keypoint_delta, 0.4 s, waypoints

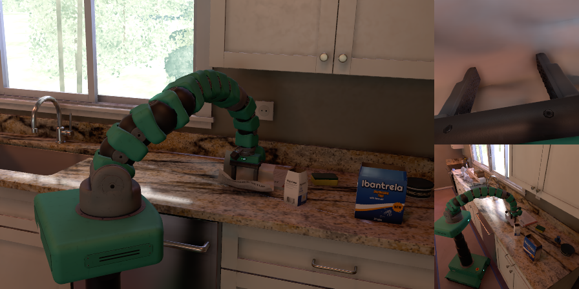R 119 605 1707, -2 100 1, -94 -2 34, 72. Camera 619, 1 26 97, 100 -3 0

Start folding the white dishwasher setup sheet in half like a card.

R496503503501502496493500501
